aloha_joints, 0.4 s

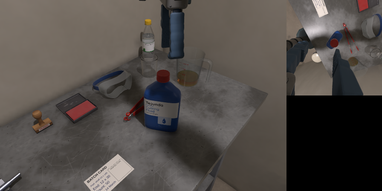R joints 12 37 74 0 69 116, 662 -130 316, 0 1 -100, 79 -61 0, 70. Torso joints 332. Camera 357 268 548, 55 -54 -63, -72 -70 -3
[0.206, 0.643, 1.283, 0.006, 1.212, 2.021, 0.78, 0.332]

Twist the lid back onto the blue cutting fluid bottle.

[0.206, 0.510, 1.389, 0.006, 1.245, 2.021, 0.78, 0.332]
